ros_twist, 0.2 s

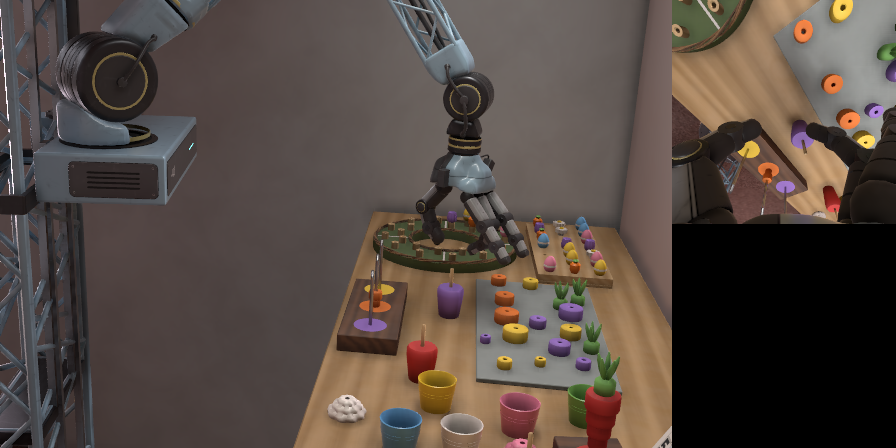R 672 113 114, -1 0 -100, 72 -69 -1, 57, tips 0 -41 164, 30 124 157, 0 39 167, -30 125 157. Base. Camera 416 -1494 636, 2 96 -29, 100 -1 3

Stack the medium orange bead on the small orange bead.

twist: {linear: {x: 0.204, y: 0.148, z: -0.095}, angular: {x: -0.01, y: -0.02, z: -0.32}}
gripper: {position: 0.057}
thumb: {thumb_x: 0.000, thumb_y: 0.000, thumb_z: 0.000}
index: {index_x: 0.000, index_y: 0.000, index_z: 0.000}
middle: {middle_x: 0.000, middle_y: 0.000, middle_z: 0.000}
ring: {ring_x: 0.000, ring_y: 0.000, ring_z: 0.000}
cmd_vel: {linear: {x: 0.000, y: 0.000}, angular: {z: 0.00}}
